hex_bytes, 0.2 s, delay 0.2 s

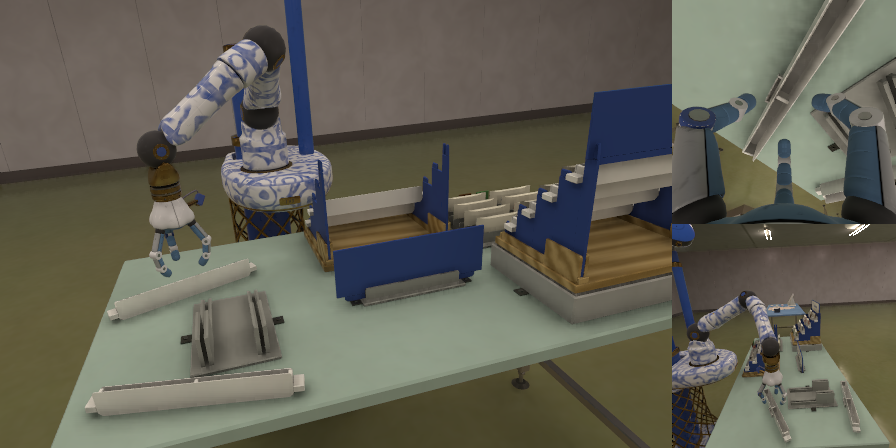R -370 416 899, 0 100 1, 57 1 -82, 72, tips 0 -44 147, 38 22 147, -38 22 146. Base. Camera 492, -2 36 93, 100 7 0

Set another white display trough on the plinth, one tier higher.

8008008008008008007F0800800800800800800800800800800800800
